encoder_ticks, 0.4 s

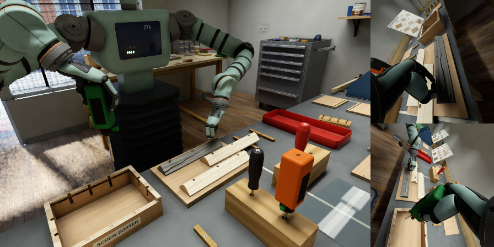R joints 33 66 -9 110 125 -99 13, 428 -280 1082, -8 4 -100, 54 84 -1, 36, tips 21 16 104, 16 65 105, 3 64 105. L joints 51 50 -71 108 66 -47 24, 416 81 857, 0 -1 -100, -50 87 -1, 0, tips 14 -30 90, 16 -45 92, 6 -37 56. Torso joints 310. Base. Camera 933 -387 1251, -75 51 -43, 58 81 -5
2419,2800,1951,3301,3475,920,2190,36,21,16,104,16,65,105,3,64,105,2625,2618,1236,3272,2800,1509,2326,0,14,-30,90,16,-45,92,6,-37,56,310,0,0,2048

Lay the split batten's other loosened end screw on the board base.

2421,2801,1951,3301,3477,919,2191,21,20,40,97,17,47,102,3,58,103,2638,2628,1240,3288,2815,1495,2337,0,15,-31,89,16,-43,90,6,-37,57,310,0,0,2048
